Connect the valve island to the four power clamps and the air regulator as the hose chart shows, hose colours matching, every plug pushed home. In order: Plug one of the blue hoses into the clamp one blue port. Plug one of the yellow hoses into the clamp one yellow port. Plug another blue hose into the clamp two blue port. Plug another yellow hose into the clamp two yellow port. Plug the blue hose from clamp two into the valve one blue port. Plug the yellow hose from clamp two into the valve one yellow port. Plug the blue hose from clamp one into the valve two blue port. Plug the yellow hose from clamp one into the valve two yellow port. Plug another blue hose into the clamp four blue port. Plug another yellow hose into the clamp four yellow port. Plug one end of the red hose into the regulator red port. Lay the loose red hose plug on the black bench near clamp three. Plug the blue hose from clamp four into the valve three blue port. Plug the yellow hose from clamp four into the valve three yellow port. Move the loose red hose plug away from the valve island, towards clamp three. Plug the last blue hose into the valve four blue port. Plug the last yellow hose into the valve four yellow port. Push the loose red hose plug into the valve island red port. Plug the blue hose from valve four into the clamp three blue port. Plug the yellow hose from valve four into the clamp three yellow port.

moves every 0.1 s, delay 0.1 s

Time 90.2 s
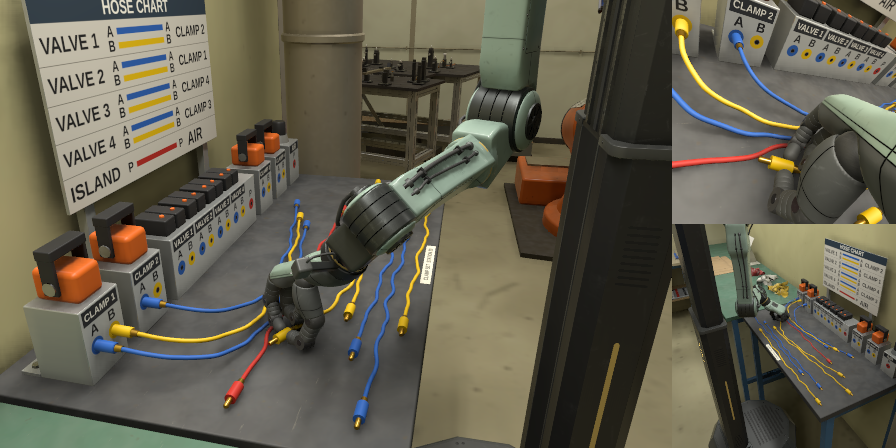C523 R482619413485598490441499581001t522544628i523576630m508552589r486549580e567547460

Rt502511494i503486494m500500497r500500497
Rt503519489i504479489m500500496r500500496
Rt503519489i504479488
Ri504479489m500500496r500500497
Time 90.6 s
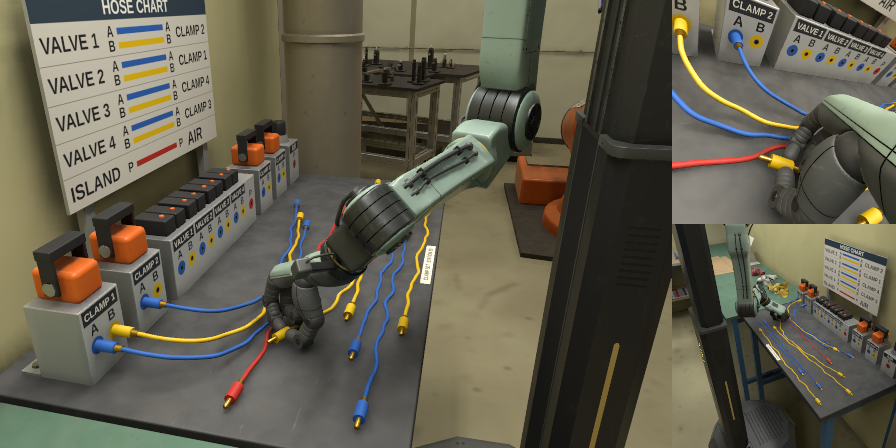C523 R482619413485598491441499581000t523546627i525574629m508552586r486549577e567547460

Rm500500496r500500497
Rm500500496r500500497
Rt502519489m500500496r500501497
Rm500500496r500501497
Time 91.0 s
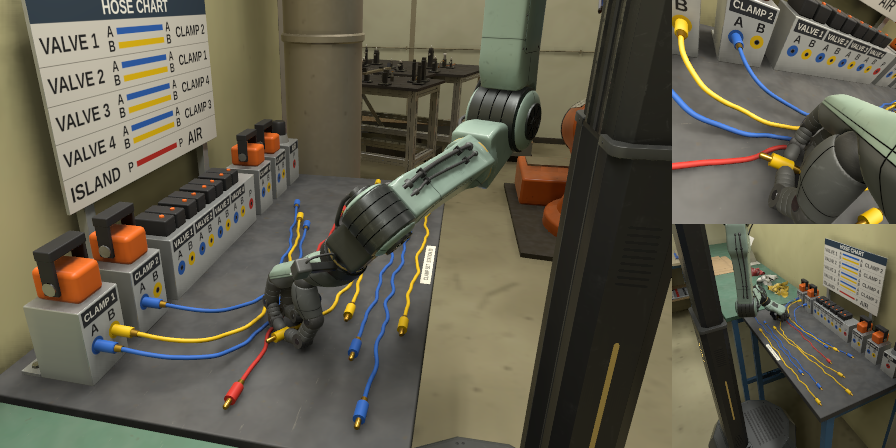C523 R482619413485598491441498581000t523547627i524573629m508552581r486549573e567547460

R500497500499500498500
R499487500499501498500m500501497r500501497
R492475502497506498500
R482467505495513496500t502516491i503483491m500501498r500501497
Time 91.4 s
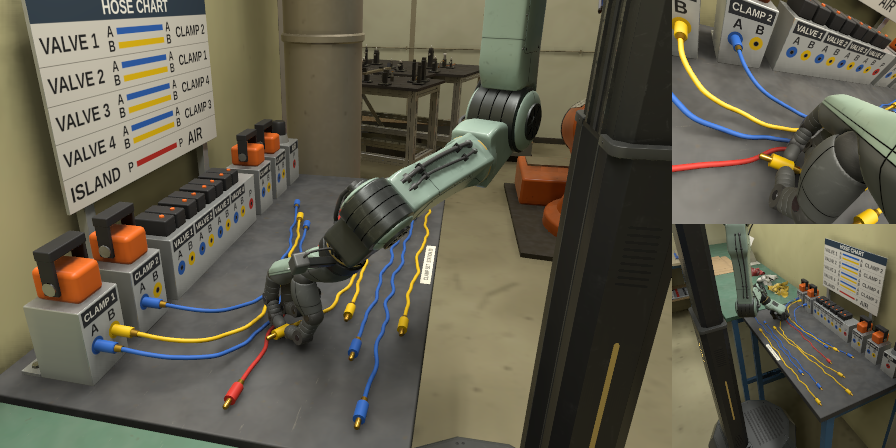C523 R482615413486599490443500582000t523547627i524573630m508553577r486550570e567547460

R477468507494516494500t502512494i503486494m500501498
R476475506494517494500t502513493i503485493r500501498
R477483505493519495500t502515491i503483491
R479490505492522496500t503518490i504480489r500501500
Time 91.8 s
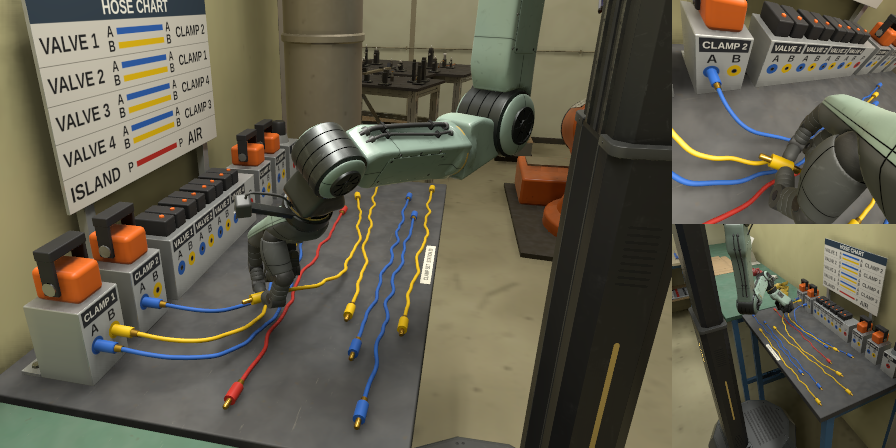C523 R472603415490598483465513593000t523546627i524573630m508554575r486551567e558547452

R480496506491524496500t502515491i504483490
R478500507490524496500t502518490i504481489m500500501
R475503507489524497500t503520488i504479488
R473507508489524498500
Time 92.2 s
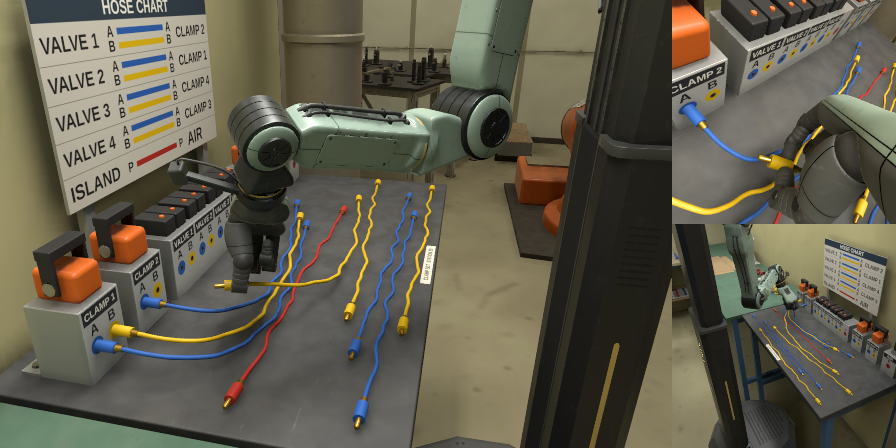C523 R461602418487594470506531595000t522547627i526573630m508554575r486552567e546545447

R475509507491522499500
R478509506492518500500
R480508506495512501500
R482506505
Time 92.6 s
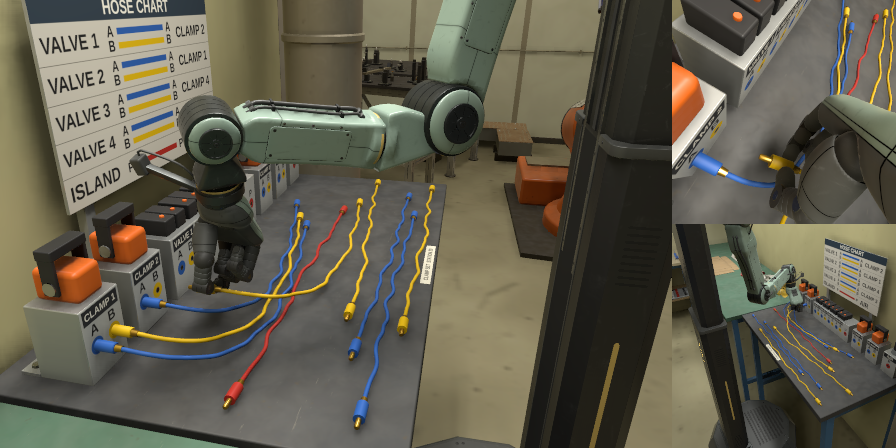C523 R450606421478590463532542585000t522547627i524573630m508554576r486552567e537543445

R483504504
R484504504500500500500
R489503503
R496501501t504518489i504481489
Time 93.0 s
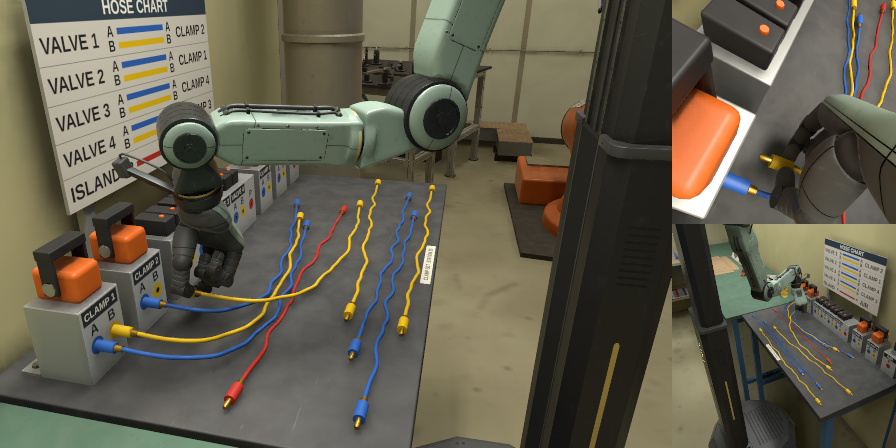C523 R444608422478590463532542585000t522547627i524573630m508554576r486552567e531541444

Rt503517490i503481490
R501500500t503513493i503485493m500500498r500501499
Rt502509495i501489495m500501498
Rt502509495m500500499r500500499
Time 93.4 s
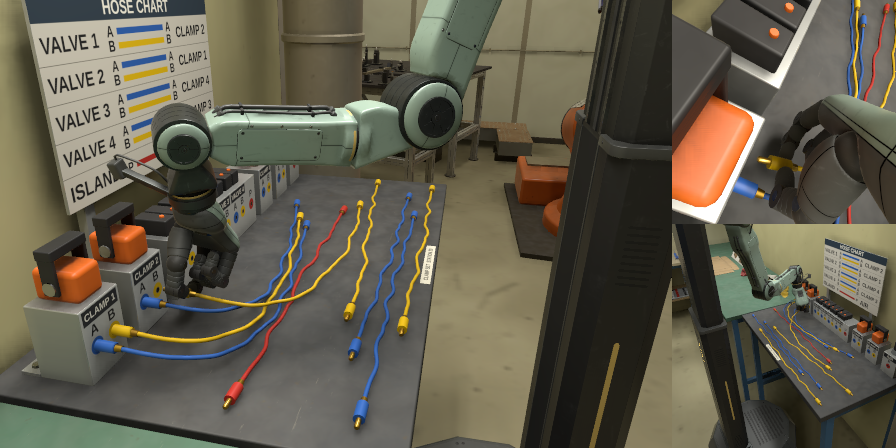C523 R443608422478590463532542585000t522546628i528572630m508554575r486552567e531541444

Ri499490495r500499500
R499500500500503498500i501491496m500500501
R498501500499507496500
R498501500499506496500t502511495i502490496m500500501r500500501
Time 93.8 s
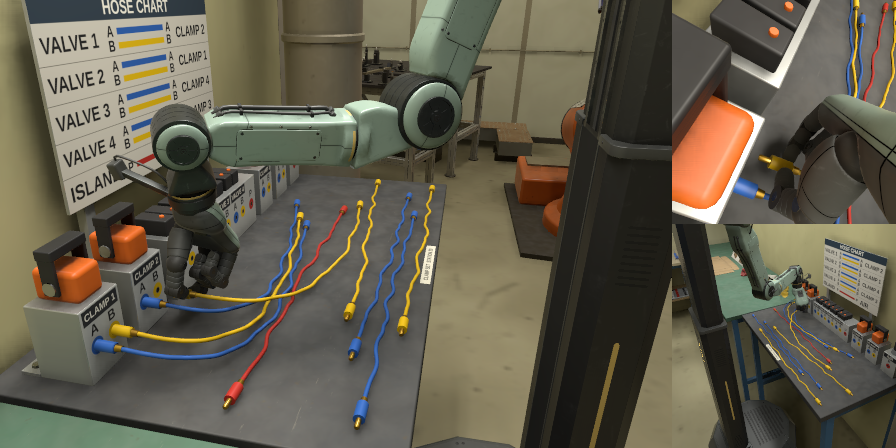C523 R443608422478591464536542584000t523545628i524573630m508554575r486552566e529540444

Rt502510495
hold
hold
R501499501500500501500
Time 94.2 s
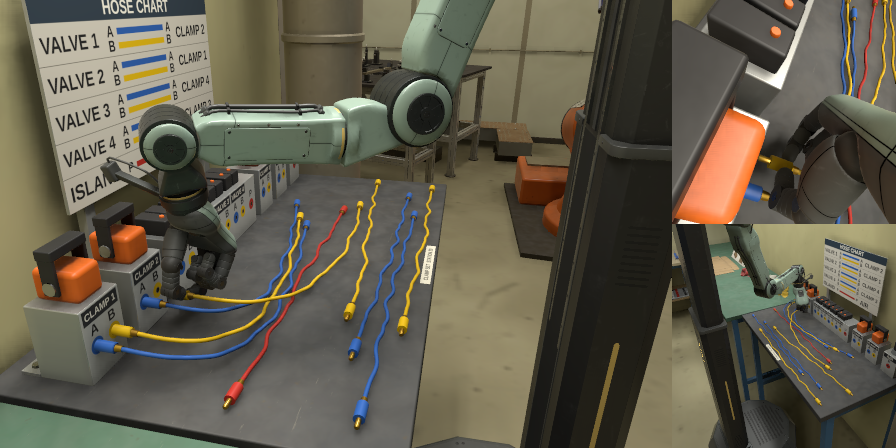C523 R443608422479591464540541582000t523545628i524573631m508554575r486552567e527540444

R500499502501500502500
hold
hold
hold
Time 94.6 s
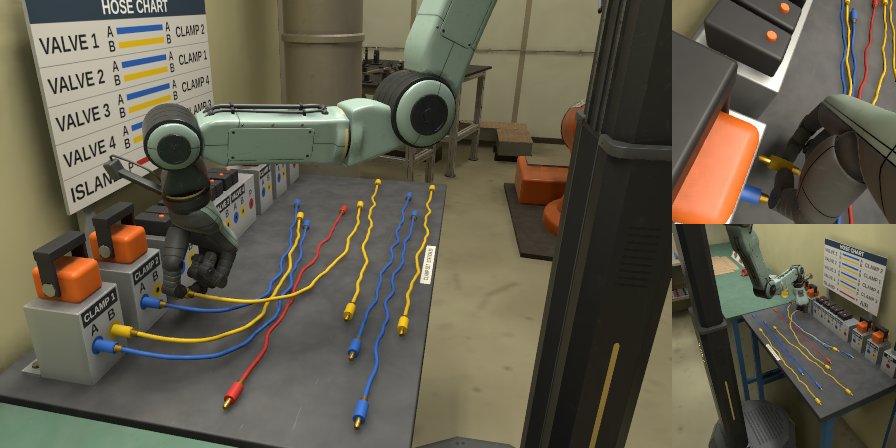C523 R443608423478591465539541582000t523545628i524573631m508554575r486552567e528540444

R498500500
R496500501500499501500
R495500501
R495500501
R495500501
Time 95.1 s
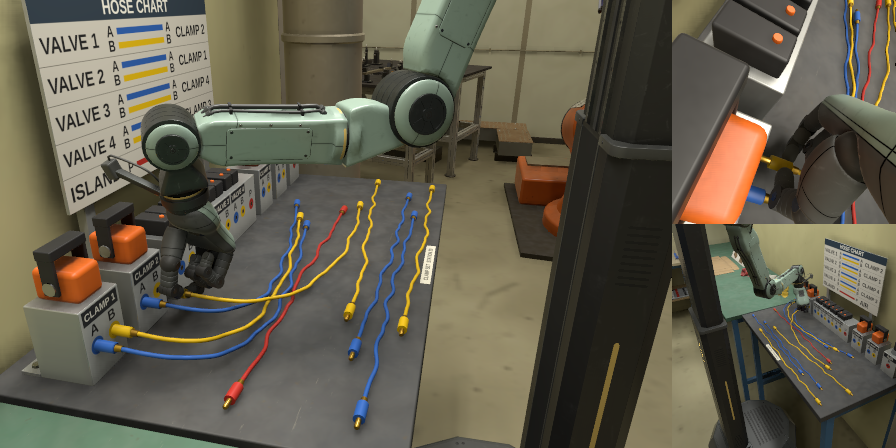C523 R441608423477591465538542583000t523545628i524573631m508554575r486552567e527539444

R496500501
R496499501
R496499501
hold
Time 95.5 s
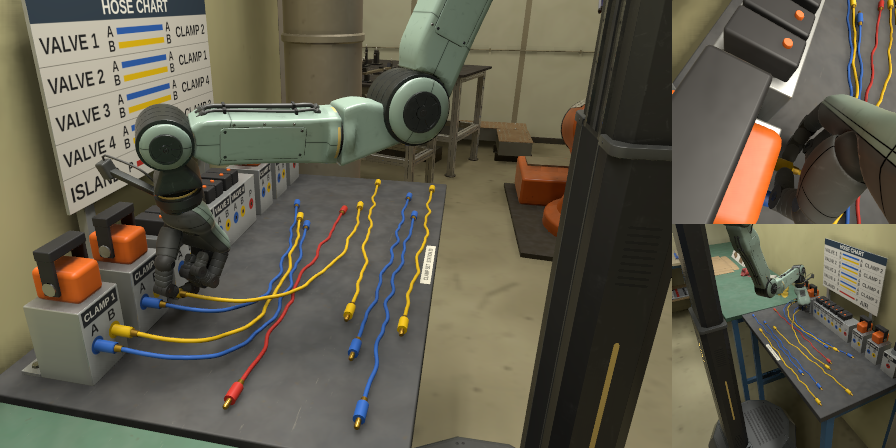C523 R439608424477591465538542583000t523545628i524573631m508554575r486552567e526539443

Rt503511494i502489494
Rt503513493i502487493
Rt503516492i502485492
R498500500t504519490i503482490
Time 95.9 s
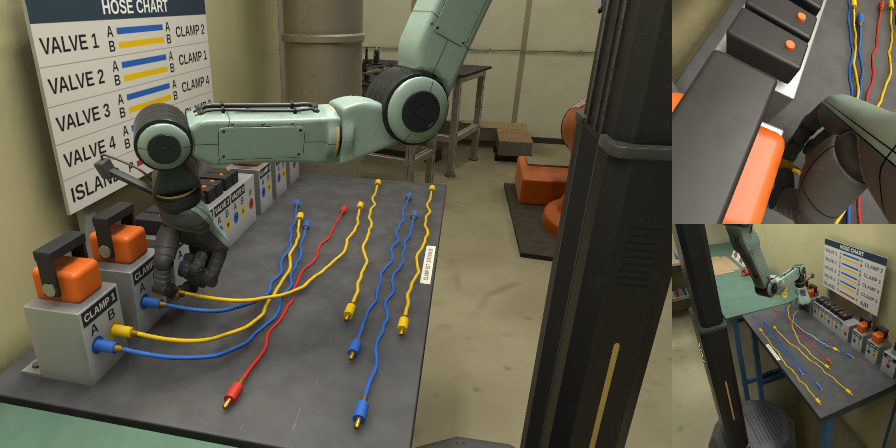C523 R439608424477591465538542583000t522545628i524573630m508554575r486552567e526539443

R496500501499502499500t504521488i504480488
R493500502499503499500t505521487i505479487
R491499502499503499500
R490499502499504498500i504479488
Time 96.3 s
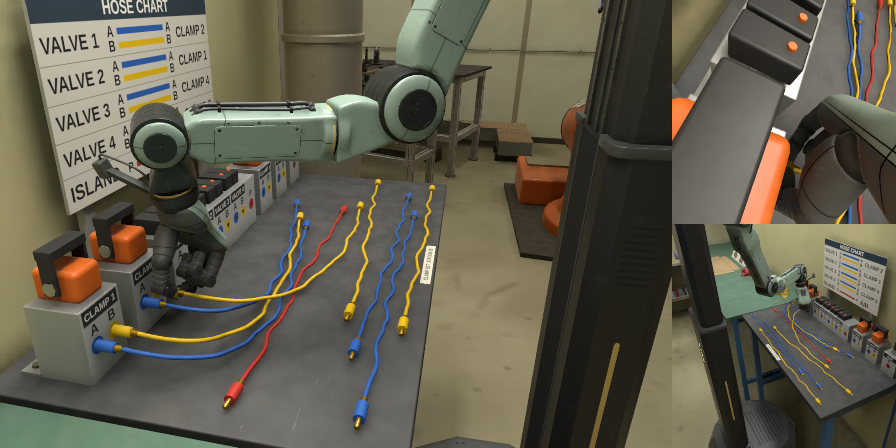C523 R437608424477591464541542581000t521546627i524573630m508554575r486552567e523538443

R489499503499504498500
R488498504499503499500
R486498504499503500500t505520488
R484498503
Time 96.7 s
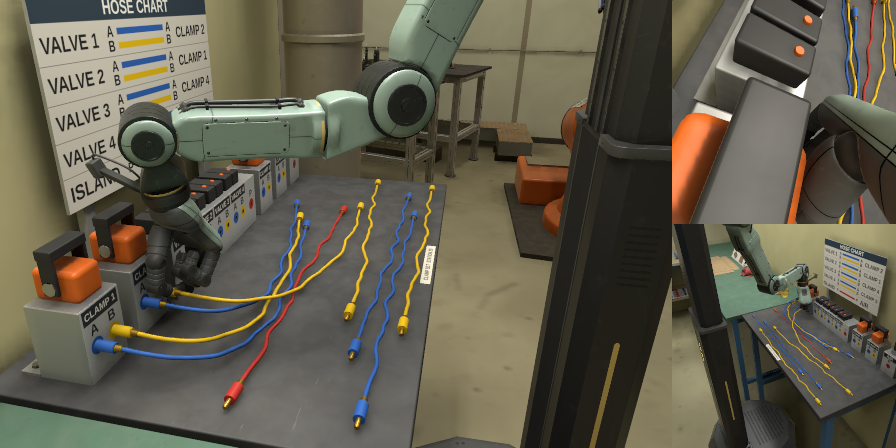C523 R436608424477591465546542578000t520546627i524573630m508554575r486552567e519536443

hold
R490499502
hold
R490499502500500500500
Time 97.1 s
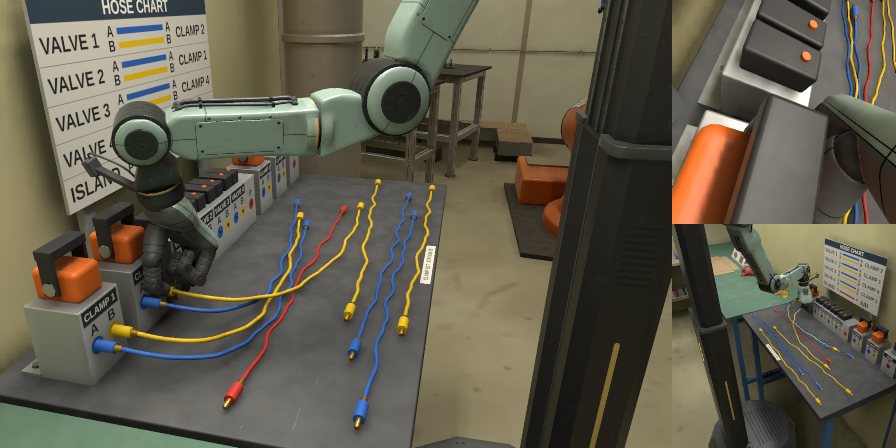C523 R434608425477591465547542578000t516547627i524573630m508554575r486552567e518535443

hold
hold
R498499500
R504500499
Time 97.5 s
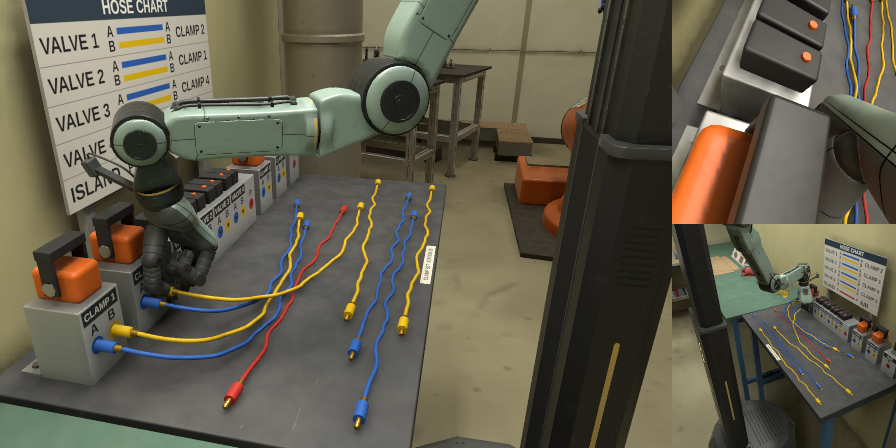C523 R435608425477591465547542578000t517547627i524572630m508554575r486552567e519536443

R504500499
R503500500
R503500500
hold
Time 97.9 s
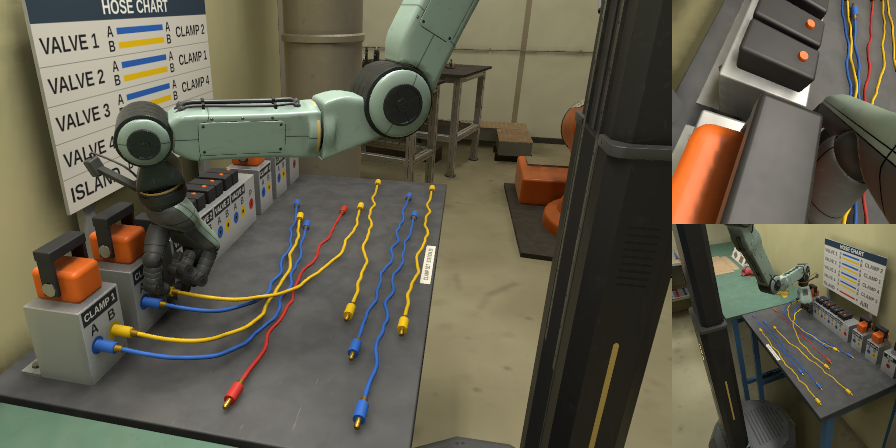C523 R435608425477591465547542578000t518546627i524572630m508554575r486552567e520536443

hold
R500500500500500500500
hold
hold
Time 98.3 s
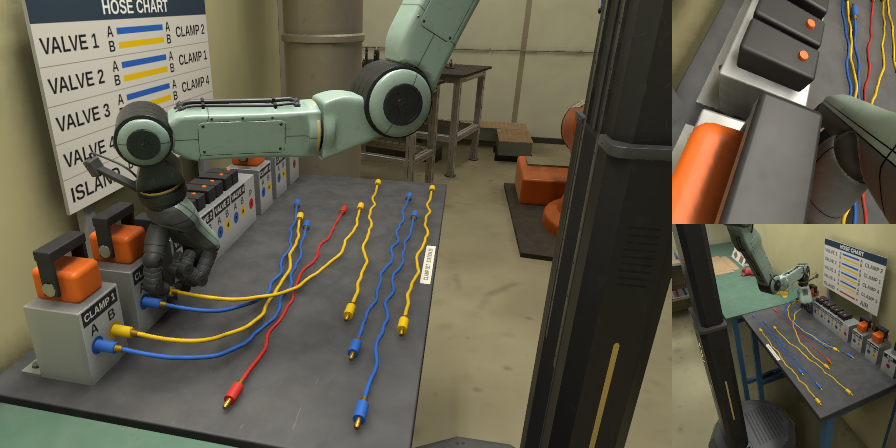C523 R435608424477591465546542578000t518546627i524572630m508554575r486552567e520536443

hold
hold
R500500500
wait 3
Rt504513493i503487493
Rt501502499i501497499
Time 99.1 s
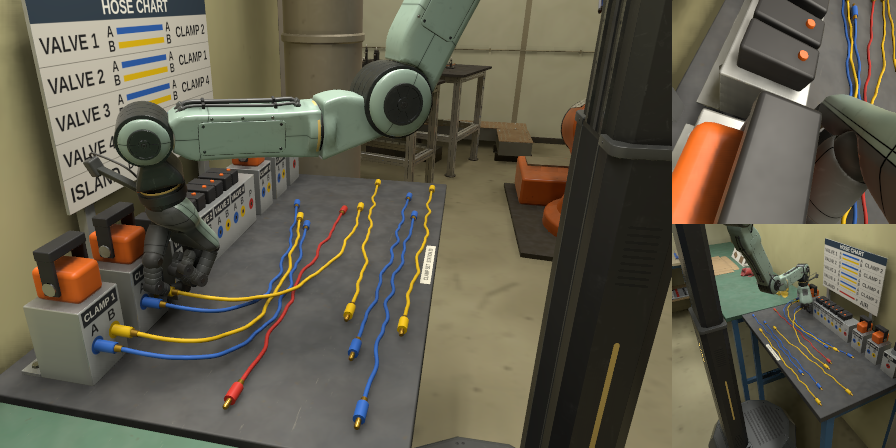C523 R435608424477591465546542578000t518546627i524572630m508554575r486552567e520536443

Rt500499500i499500500
Ri499501500
Rt500499500
Ri500501500
